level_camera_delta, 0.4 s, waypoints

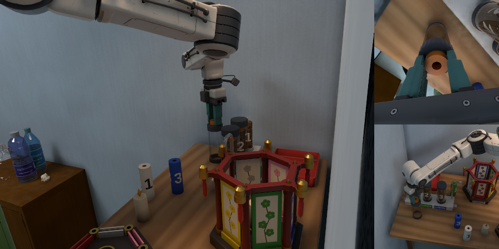R 74 327 985, 0 100 0, 46 0 -89, 32. Base. Camera 490, -3 32 95, 100 9 0

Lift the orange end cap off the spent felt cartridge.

R500500500500500500520 B500500500
